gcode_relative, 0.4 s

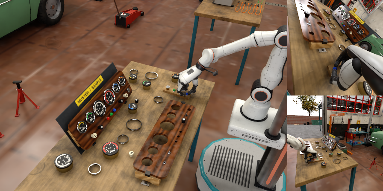R 488 93 16, -1 0 -100, 77 64 -1, 2, tips 24 48 155, 26 82 157, 9 62 103, -14 57 92, -30 56 83. Base. Camera 227 1493 1114, 29 -73 -62, -92 -39 3

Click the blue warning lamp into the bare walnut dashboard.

G91 G1 X0.1 Y-0.2 Z17.3 A0.0 B0.0 C0.0 S0.0
M100 (thumb) -0.7 -1.2 0.8
M100 (index) -0.4 0.6 1.7
M100 (middle) 0.1 0.1 -4.5
M100 (ring) 0.1 0.5 -4.7
M100 (little) 0.6 1.0 -3.7
